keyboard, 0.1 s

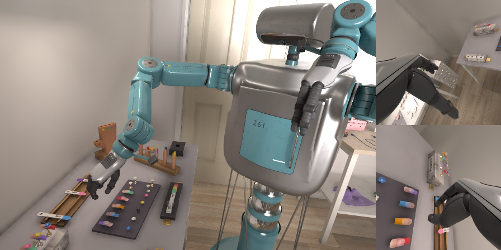R -226 451 581, -22 96 19, -65 0 -76, 12, tips 15 28 124, 15 65 125, 7 44 75. L 256 139 455, 0 100 0, 63 0 78, 96, tips 15 12 123, 21 -106 124, 4 -106 125. Base. Camera 532, 3 35 94, 100 -7 0

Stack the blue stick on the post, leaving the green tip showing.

R> a15 s4 q4 x1
